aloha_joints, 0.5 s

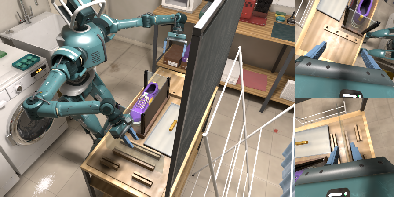R joints 97 87 -95 107 -108 63 35, 490 -474 166, 56 -11 -82, -18 -98 0, 36. L joints 87 41 -64 76 -73 95 -51, 539 177 250, -1 -50 -86, -100 0 1, 110. Torso joints 387. Base. Camera 705 -1061 1028, -18 70 -69, 96 27 2
[1.520, 0.708, -1.123, 1.324, -1.275, 1.655, -0.882, 1.00, 1.701, 1.521, -1.659, 1.876, -1.889, 1.096, 0.617, 0.33, 0.387, 0.000, 0.000, 0.000]

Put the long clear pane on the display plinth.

[1.520, 0.708, -1.123, 1.324, -1.274, 1.655, -0.882, 1.00, 1.627, 1.505, -1.697, 1.855, -1.944, 0.993, 0.656, 0.33, 0.387, 0.000, 0.000, 0.000]
